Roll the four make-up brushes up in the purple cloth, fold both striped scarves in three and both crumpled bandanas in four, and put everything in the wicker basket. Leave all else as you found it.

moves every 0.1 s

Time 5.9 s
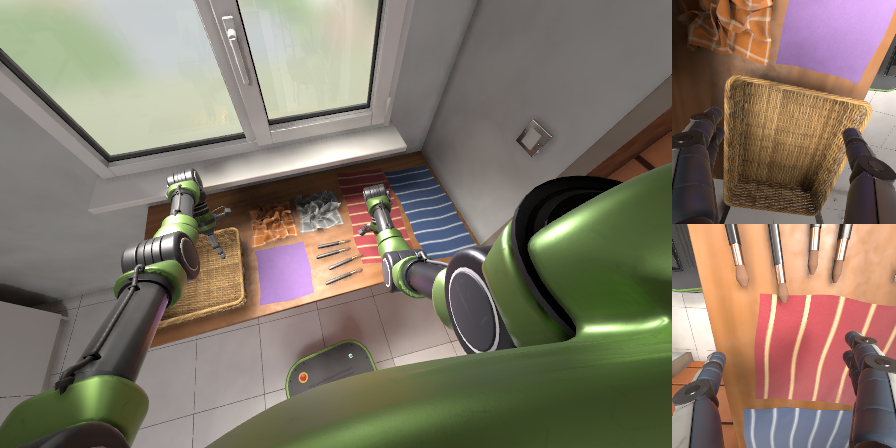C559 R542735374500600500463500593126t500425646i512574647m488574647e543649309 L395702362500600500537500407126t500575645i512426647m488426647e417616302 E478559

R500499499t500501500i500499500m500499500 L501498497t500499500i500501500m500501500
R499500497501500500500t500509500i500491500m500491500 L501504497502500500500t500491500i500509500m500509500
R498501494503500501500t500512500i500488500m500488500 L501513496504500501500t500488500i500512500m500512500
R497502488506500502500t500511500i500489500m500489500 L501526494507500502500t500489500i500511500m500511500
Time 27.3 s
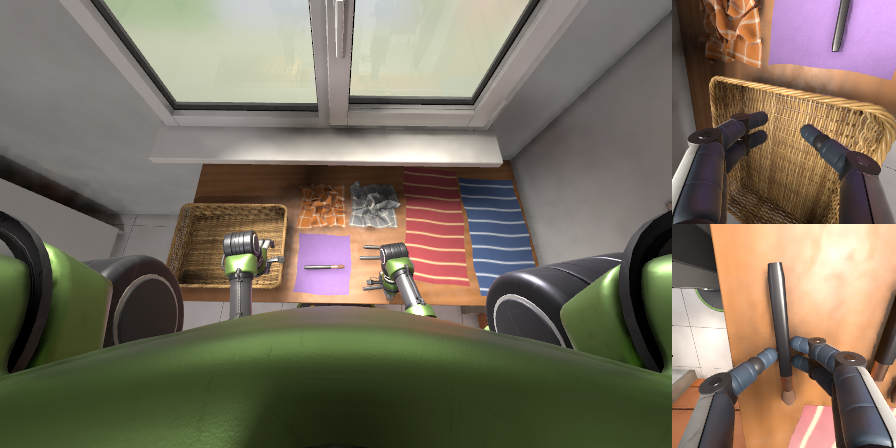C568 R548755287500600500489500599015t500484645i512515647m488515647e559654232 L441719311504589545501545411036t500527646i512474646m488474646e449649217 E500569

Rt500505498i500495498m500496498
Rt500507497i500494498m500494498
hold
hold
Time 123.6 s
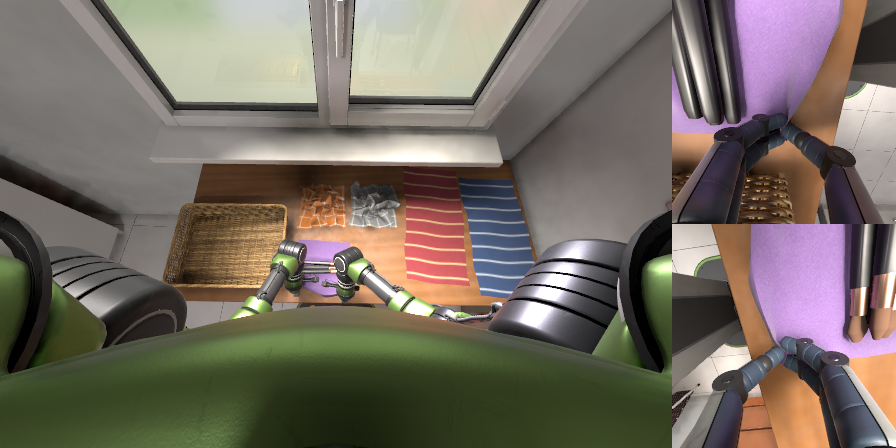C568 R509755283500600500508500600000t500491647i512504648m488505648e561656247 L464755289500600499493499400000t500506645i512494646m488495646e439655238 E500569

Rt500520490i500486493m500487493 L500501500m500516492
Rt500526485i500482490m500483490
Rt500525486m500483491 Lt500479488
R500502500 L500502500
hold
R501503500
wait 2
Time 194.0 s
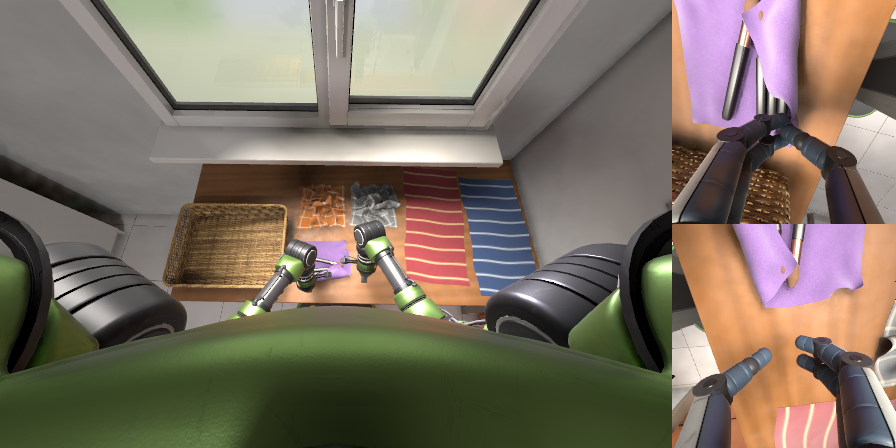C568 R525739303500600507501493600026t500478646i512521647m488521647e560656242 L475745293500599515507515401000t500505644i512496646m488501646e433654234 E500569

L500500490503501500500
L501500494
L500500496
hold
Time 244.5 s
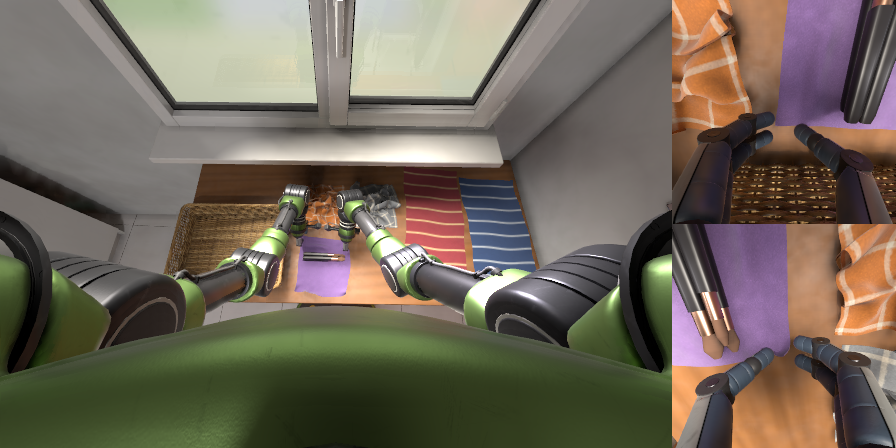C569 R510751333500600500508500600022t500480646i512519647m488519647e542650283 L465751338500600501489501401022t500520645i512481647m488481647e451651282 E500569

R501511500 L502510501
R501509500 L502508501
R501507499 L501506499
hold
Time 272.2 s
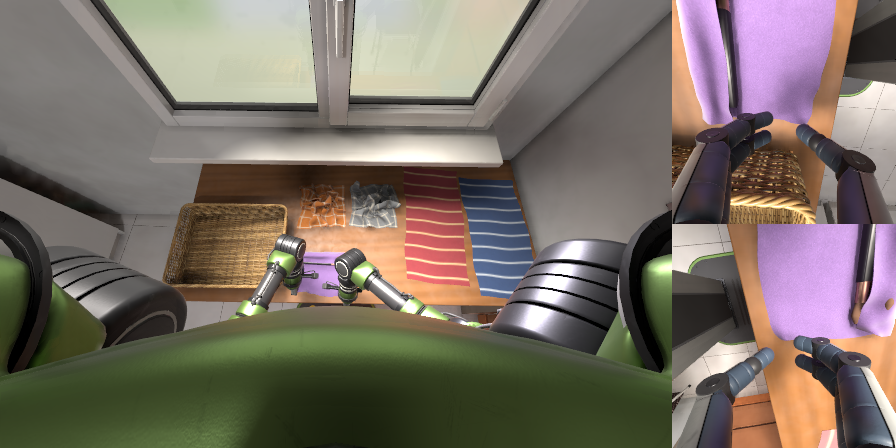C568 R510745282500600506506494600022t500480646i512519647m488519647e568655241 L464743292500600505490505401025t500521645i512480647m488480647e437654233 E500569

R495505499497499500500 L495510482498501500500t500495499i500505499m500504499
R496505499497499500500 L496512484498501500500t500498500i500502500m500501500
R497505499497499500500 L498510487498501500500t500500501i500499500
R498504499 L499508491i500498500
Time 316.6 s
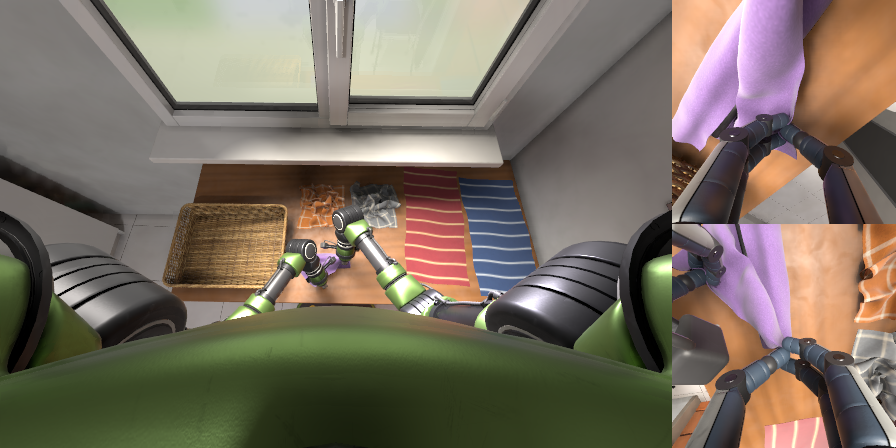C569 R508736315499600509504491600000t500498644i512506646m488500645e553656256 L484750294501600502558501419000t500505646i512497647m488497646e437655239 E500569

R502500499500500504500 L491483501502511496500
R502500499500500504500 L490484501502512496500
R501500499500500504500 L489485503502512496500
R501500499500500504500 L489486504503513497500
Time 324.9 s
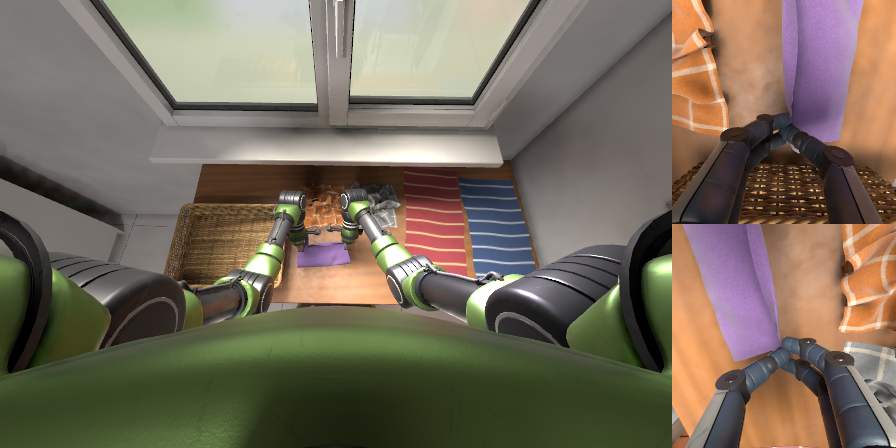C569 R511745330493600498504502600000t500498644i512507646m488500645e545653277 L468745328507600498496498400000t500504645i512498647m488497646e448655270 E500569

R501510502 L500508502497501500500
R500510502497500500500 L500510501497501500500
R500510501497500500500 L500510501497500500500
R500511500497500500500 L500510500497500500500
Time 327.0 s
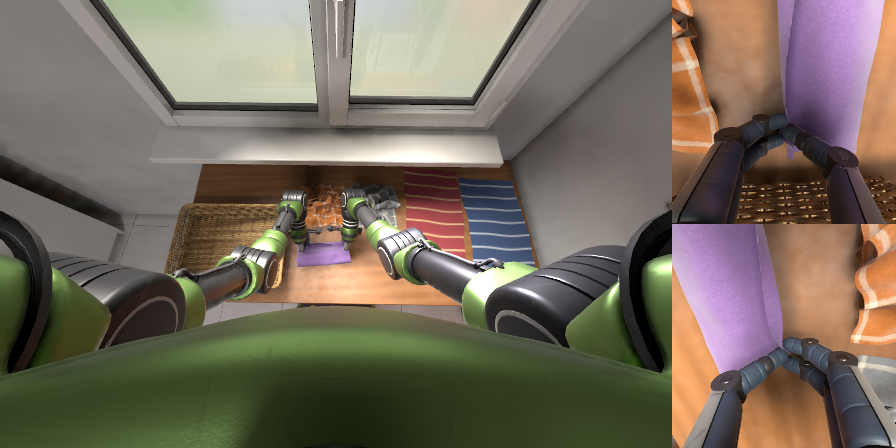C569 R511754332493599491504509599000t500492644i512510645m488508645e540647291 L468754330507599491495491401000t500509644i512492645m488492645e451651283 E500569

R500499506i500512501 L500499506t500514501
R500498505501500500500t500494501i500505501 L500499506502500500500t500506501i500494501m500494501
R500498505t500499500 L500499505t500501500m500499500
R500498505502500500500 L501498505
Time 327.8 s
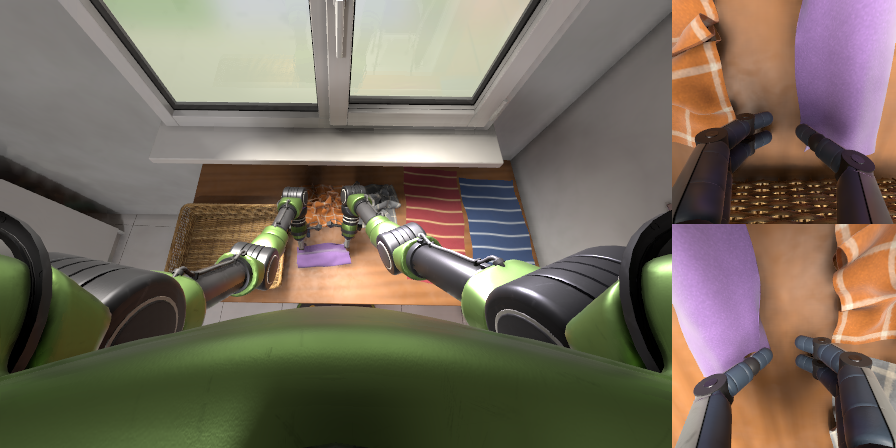C569 R511754336493600494504507600024t500479646i512520647m488520647e539645294 L468753335507600494495494400025t500521645i512479647m488480646e451650285 E500569

hold
R500499500 L500499500
hold
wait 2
R501495500502500499500 L500495500501500501500
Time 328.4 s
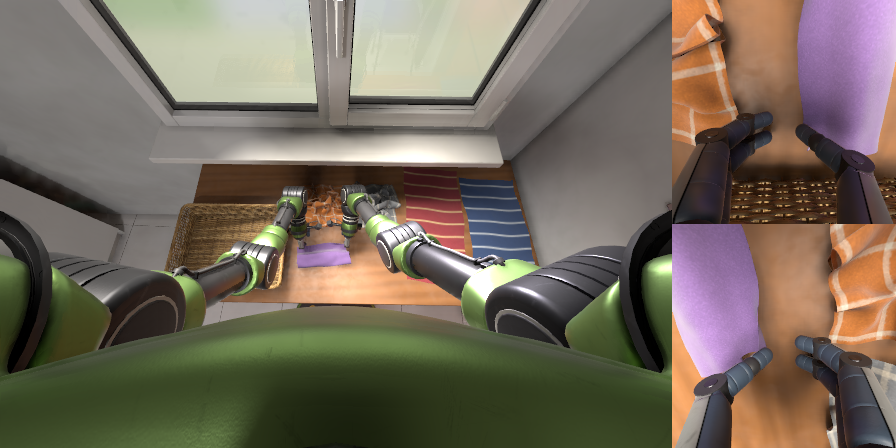C569 R511754337493600494504506600024t500479646i512520647m488520647e539645295 L468753335507600494495495400025t500521645i512479647m488480646e451650285 E500569

R501490501503500499500 L500491502502500501500
R502483500505500498500 L498484501504500502500
R504478497506500497500 L496479498506499503500
R506474492507500496500 L494474494508499504500
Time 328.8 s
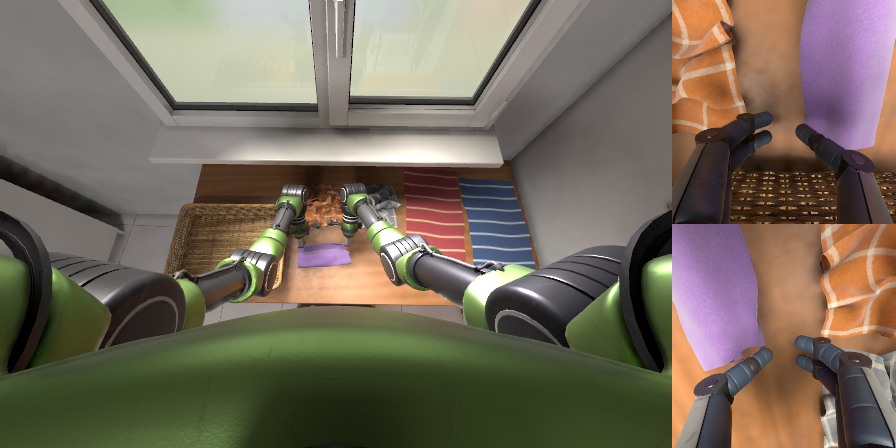C569 R511749337495600499504501600024t500479646i512520647m488520647e542649286 L467749336505600498495498400025t500521645i512479647m488480646e450652279 E500569

R508472488508500496500 L492473489509500505500
R509474484510500496500 L490474485510500504500
R509477480510500497500 L489477482510500503500
R508481477510501498500 L489481480510500501500
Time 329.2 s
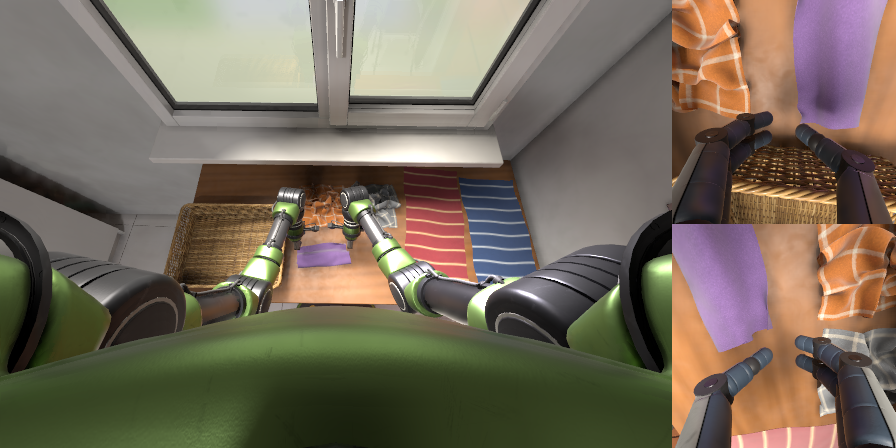C569 R514740333500600509504491599024t500479646i512520647m488520647e547654271 L464740332500600509496509401025t500521645i512479647m488480646e447656264 E500569

R508484476509500499500 L490484479509500501500
R506489478508500500500 L492488481508500500500
R504492482506500500500 L494492485506500500500
R502496489 L496496491504500500500
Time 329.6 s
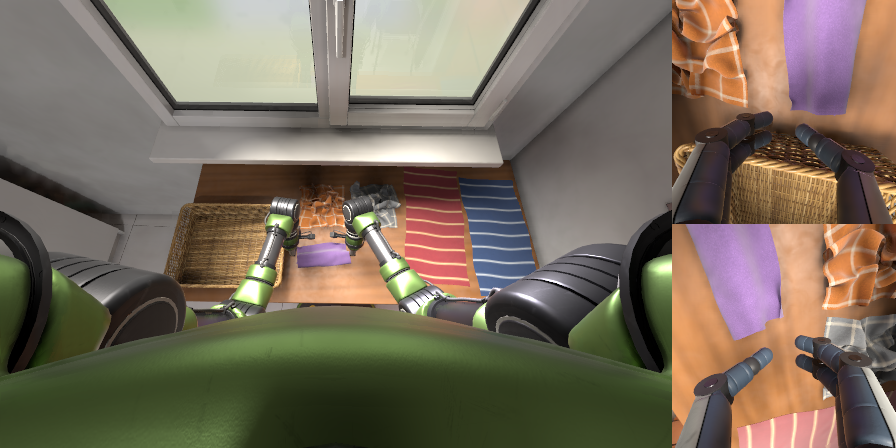C568 R516736327500598519504481598024t500479646i512520647m488520647e553656258 L461736327500598519496519402025t500521645i512479647m488480646e444656252 E500569

hold
hold
R501500499
hold
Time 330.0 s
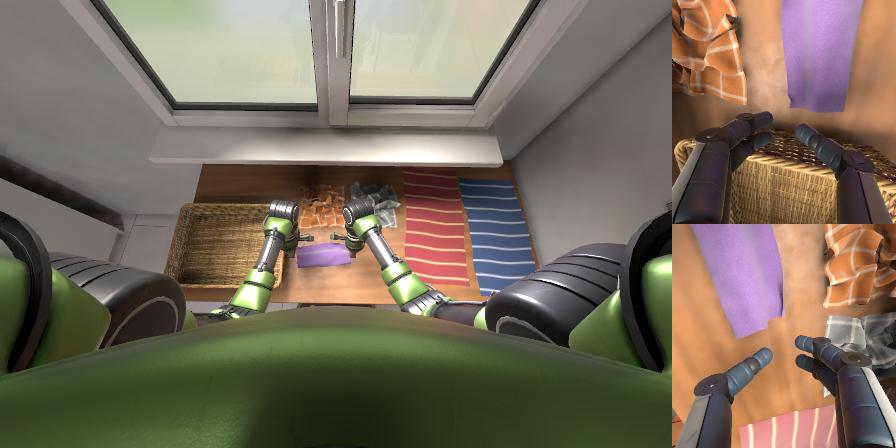C569 R516736325501598520504480598024t500479646i512520647m488520647e554656256 L460735326500598520496520402025t500521645i512479647m488480646e444656249 E500569

hold
hold
hold
R504499497501500500500 L504500497499499500500t500509500i500492500m500491500
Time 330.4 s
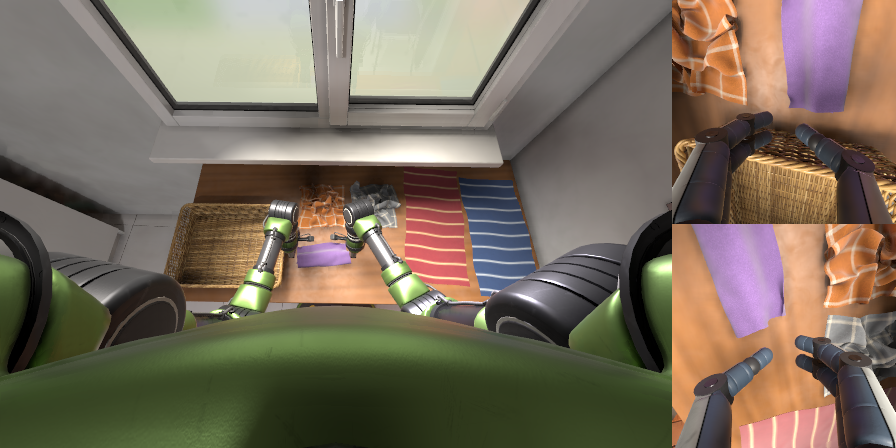C569 R517736325501598520504480598024t500479646i512520647m488520647e554656256 L460735326500598521495520402025t500521645i512479647m488480646e444656250 E500569

R508498496 L508500495t500517500i500483500m500483500
R515496492502500500500 L514501492497499500500t500524500i500476500m500476500
R520494490502500500500 L518501490496499500500t500520500i500479500m500479500
R524494487502500500500 L522502489496498500500
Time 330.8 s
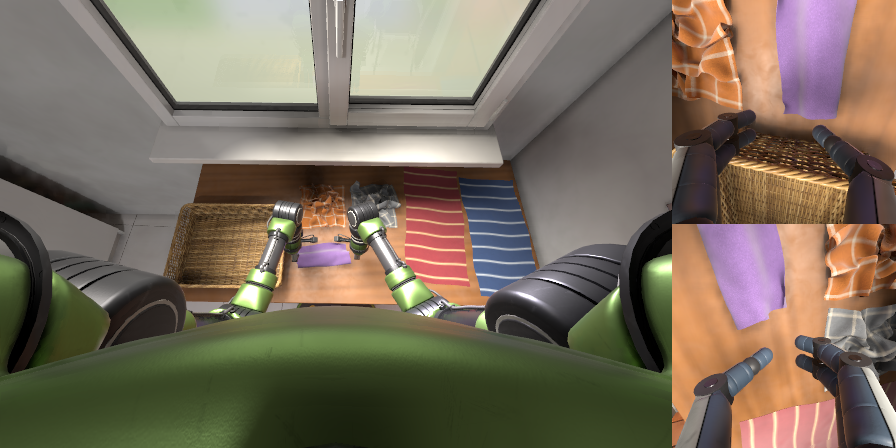C569 R521735323500598522504478598024t500479646i512520647m488520647e556656252 L464736324499598518497518402069t500544646i512458647m488458647e444656250 E500569

R526494487502500500500 L524503488495497499500
R528494486502500500500 L525505488495497499500
R528494486503500500500 L525506489494497499500
R528494486 L525507489494498500500
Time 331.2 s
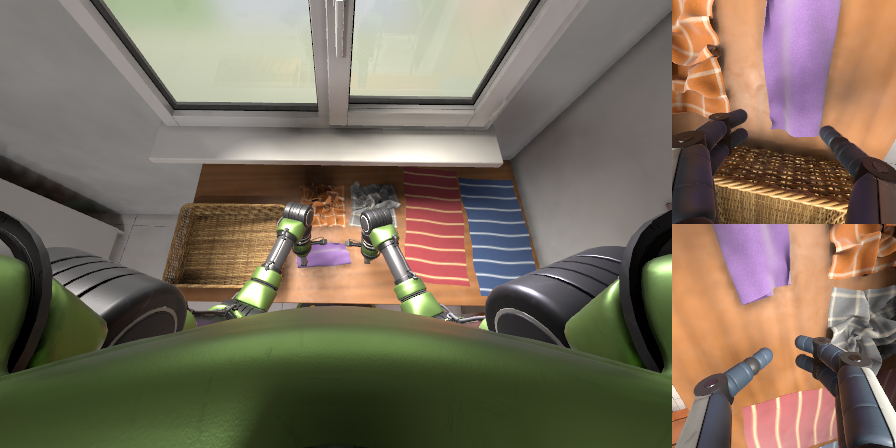C569 R530733319500597524504476597024t500479646i512520647m488520647e558656243 L472737320499599512500512401080t500549646i512452647m488452647e444656253 E500569

R527495485502500499500 L525508490493497500500
R528495484502500499500 L523510491493497499500
R527496484502500499500 L519511493494497499500
R527496485503499499500 L515512494495498499500
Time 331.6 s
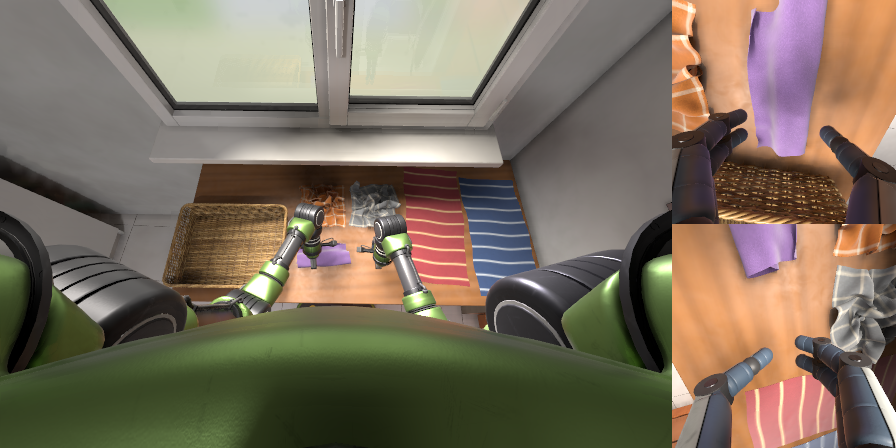C569 R539731314500596526504474596024t500479646i512520647m488520647e559654234 L480741317499600504503504400080t500549646i512452647m488452647e447656258 E500569

R527496485 L510513496
R527496485503498499500 L506513497497500500500
R525496486 L504513497
R520496488502498499500 L503511498
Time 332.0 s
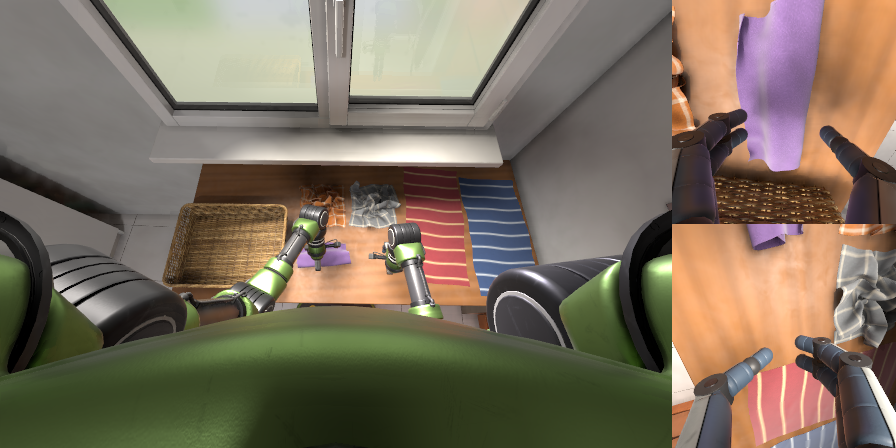C569 R549730310500596529502471596024t500479646i512520647m488520647e558653227 L483745316499600500504500400080t500549646i512452647m488452647e449656262 E500569

R514498491 L501509499
R508498495501499499500 L500506499
hold
R501500498
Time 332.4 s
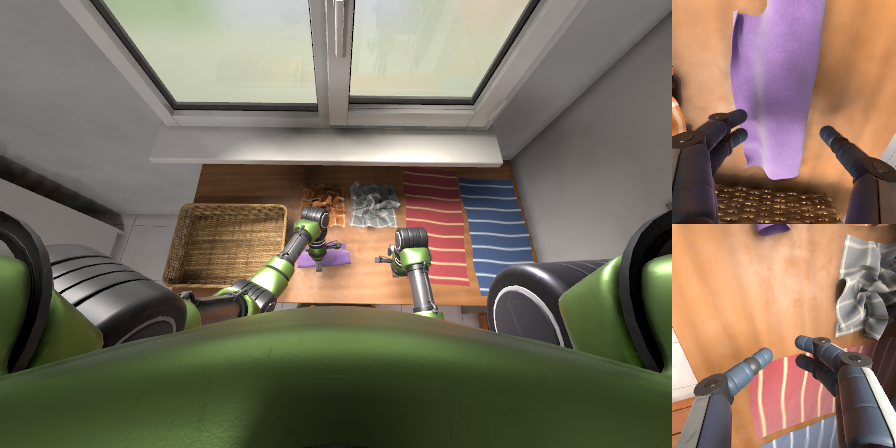C569 R552729308500595530501470595024t500479646i512520647m488520647e556652224 L483748316499600500504500400080t500549646i512452647m488452647e449656263 E500569

hold
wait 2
L500501500500499500500
L500504500
L500508500
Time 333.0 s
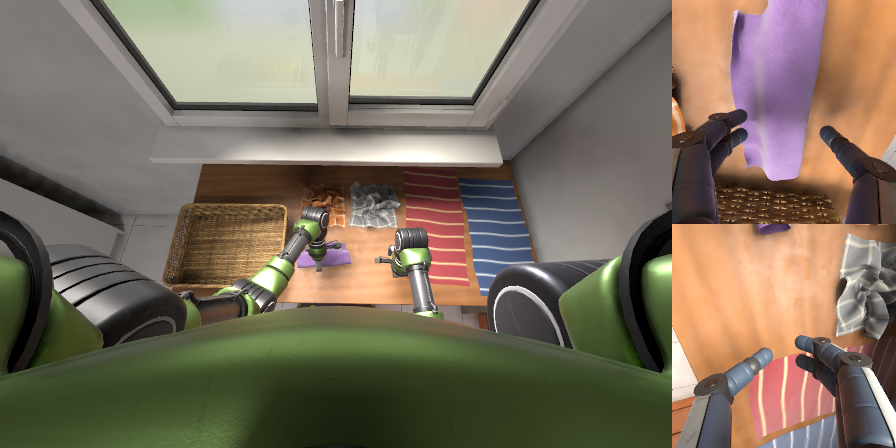C569 R552729307501595530501470595024t500479646i512520647m488520647e556652223 L483749316499600500505500400080t500549646i512452647m488452647e449656263 E500569

L500511500500499500500
L500512501
L499512500500498500500
L499510500
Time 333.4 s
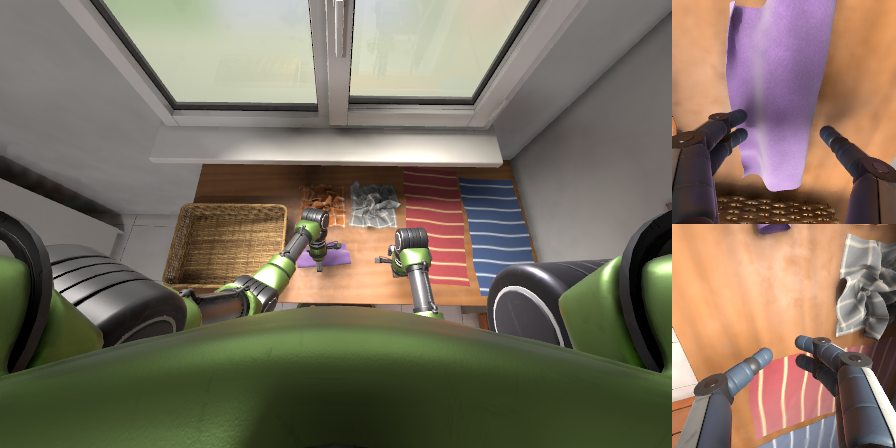C569 R552729307501595530501470595024t500479646i512520647m488520647e556652223 L483753316499600500506500400080t500549646i512452647m488452647e450655266 E500569

L500508500
hold
L500502500
hold
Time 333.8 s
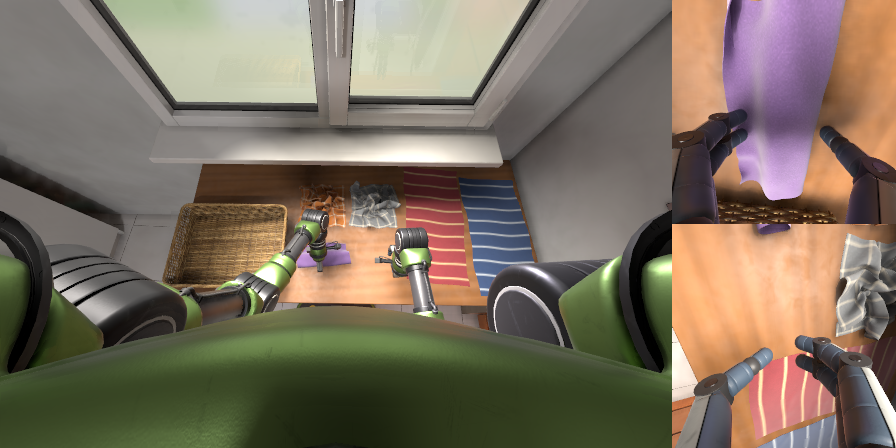C569 R552729307501595530501470595024t500479646i512520647m488520647e556652223 L484755316499600500507500400080t500549646i512452647m488452647e451655267 E500569

R500499499
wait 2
Lt500492500i500508500m500508500
Lt500488500i500511500m500512500
Lt500488500i500511500m500512500
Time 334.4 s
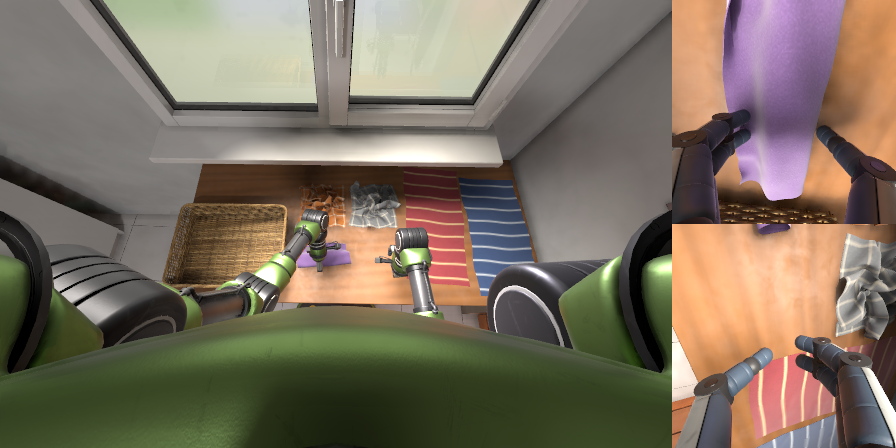C569 R552729307501595530501470595024t500479646i512520647m488520647e556652223 L483755316499600500507500400068t500543646i512458647m488458647e451655267 E500569

Lt500488500i500512500m500512500
Lt500489500i500512500m500511500
Lt500496499i500503499m500503499
Lt500491498i500506499m500507499
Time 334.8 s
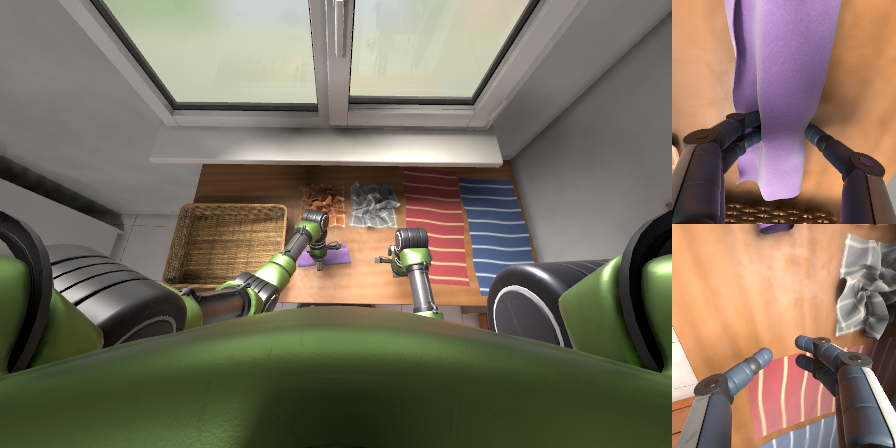C569 R552729307501595530501470595024t500479646i512520647m488520647e556652223 L483755316499600500507500400045t500531646i512469647m488469647e451655267 E500569

Lt500488497i500508498m500509498
hold
Lt500491498
Lt500491498i500508499
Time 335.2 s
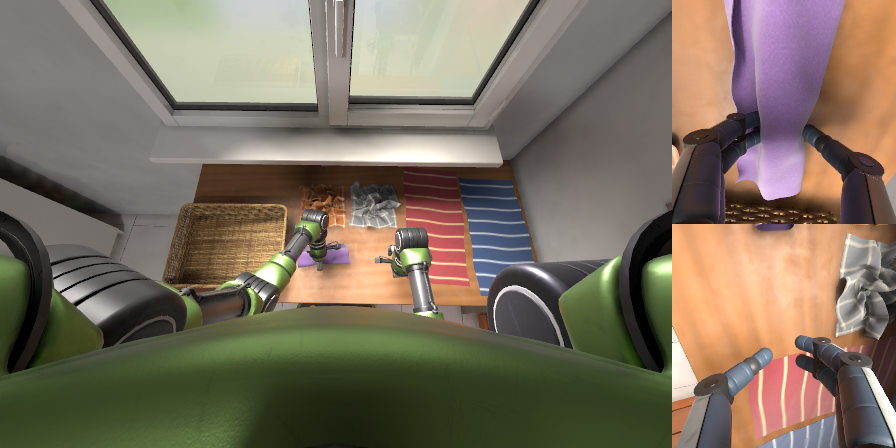C569 R552729307501595530501470595024t500479646i512520647m488520647e556652223 L483755316499600500507500400041t500528645i512470646m488470646e451655267 E500569

hold
hold
hold
hold
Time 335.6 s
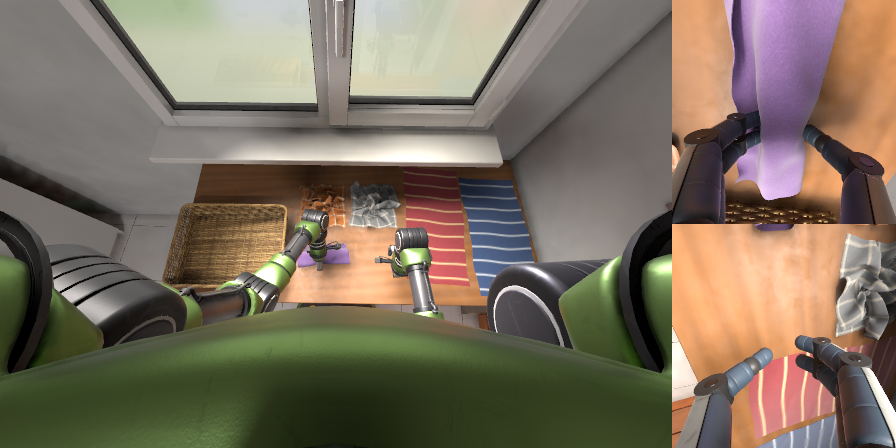C569 R552729307501595530501470595024t500479646i512520647m488520647e556652223 L483755316499600500507500400041t500528645i512471647m488470646e451655267 E500569

hold
hold
hold
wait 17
L500496499
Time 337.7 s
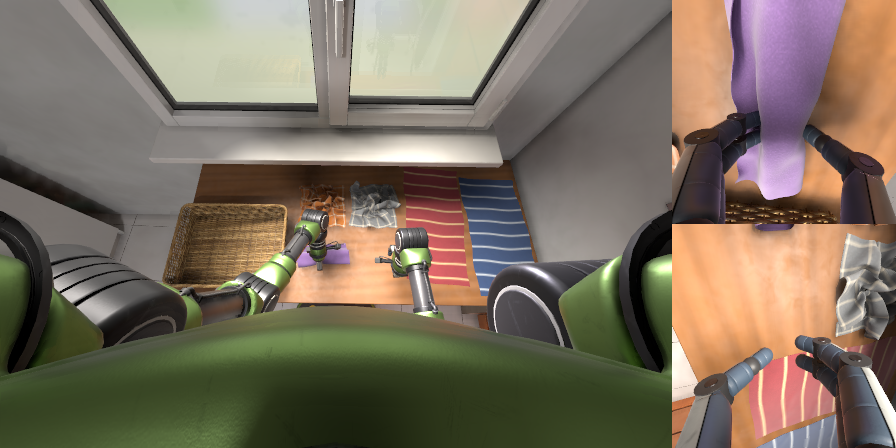C569 R552729307501595530501470595024t500479646i512520647m488520647e556652223 L483755316499600500507500400041t500528645i512471647m488470646e451655267 E500569

L500491498
L500485497m500508499
L500480495501500500500
L500477491502500500500t500497500i500503499m500504500
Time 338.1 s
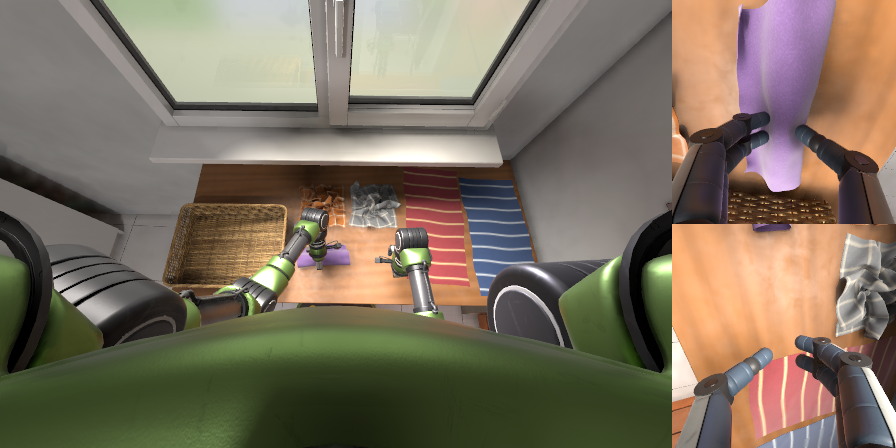C569 R552729307501595530501470595024t500479646i512520647m488520647e556652223 L483750315499600500507500400026t500520643i512477646m488477646e450656264 E500569

L499476487503501500500t500498501i500503500m500503500
L499480483t500500501i500501500
L499485479502502500500t500508502i500495501m500495501
L500490477
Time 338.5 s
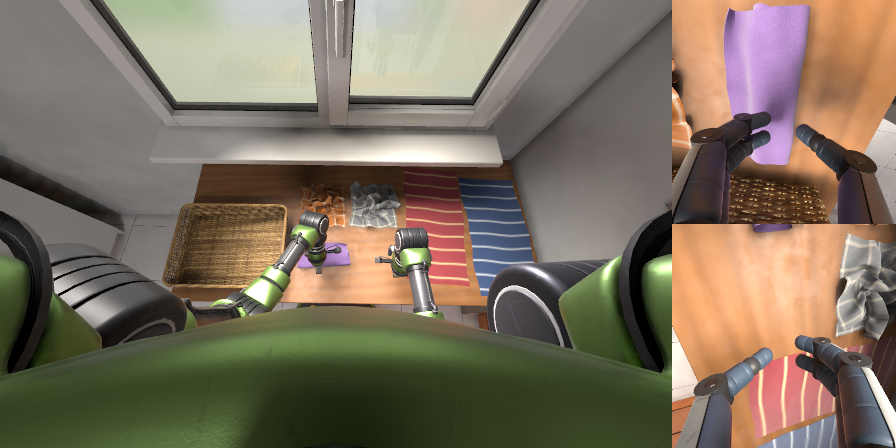C568 R553729307501595530501470595024t500479646i512520647m488520647e556652223 L483743310499600503505503400031t500524645i512476646m488477646e446656255 E500569

L500494482501501500500
hold
hold
hold
